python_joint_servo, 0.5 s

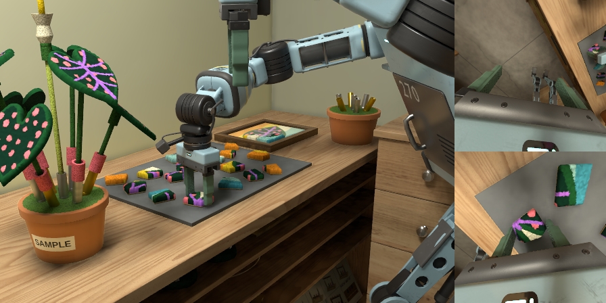R joints 104 13 -96 66 -98 77 17, 586 -78 29, 0 0 -100, 60 -80 0, 62. L joints 129 48 -74 90 100 -115 45, 512 305 373, -1 -1 -100, 0 -100 1, 110. Torso joints 412. Base. Camera 553 1019 470, -3 -96 -29, -100 4 -2
right.servo_j([1.812, 0.234, -1.679, 1.144, -1.702, 1.343, 0.295])
right.gripper.move(0.062)
left.servo_j([2.244, 0.839, -1.286, 1.571, 1.740, -2.014, 0.793])
left.gripper.move(0.110)
torso.move(0.412)
base.move(0.000, 0.000, 0.000)

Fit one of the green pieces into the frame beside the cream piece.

right.servo_j([1.850, 0.250, -1.662, 1.183, -1.683, 1.383, 0.310])
right.gripper.move(0.059)
